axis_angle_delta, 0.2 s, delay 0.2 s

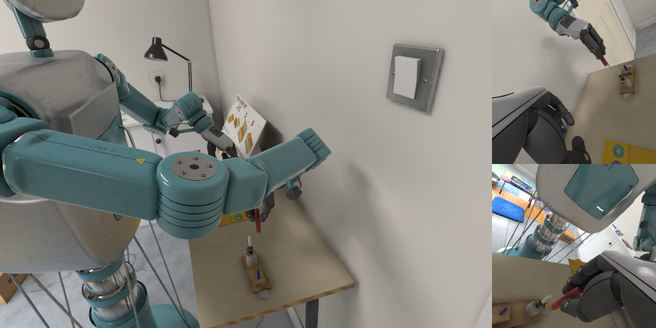R 454 -85 907, -6 4 -100, -83 55 7, 5, tips 15 37 124, 24 57 126, 6 56 125. L 388 141 922, 6 -4 -100, -82 56 -7, 11, tips 17 -28 106, 17 -66 108, 6 -44 74. Base. Camera 401 -644 1353, 6 88 -47, 99 -11 -8

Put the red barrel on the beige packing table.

right position: 3.8 -0.8 -1.3; rotation: 0.01 0.00 -1.00 41.1; gripper: 0.0; thumb: 0.2 0.7 -0.2; index: -0.1 -0.5 -0.2; middle: 0.0 -0.2 -0.2
left position: 0.9 -4.7 -1.2; gripper: 1.2; thumb: 0.0 0.1 0.0; index: 0.0 0.0 0.0; middle: 0.0 0.1 0.0
base: 0.0 0.0 0.0
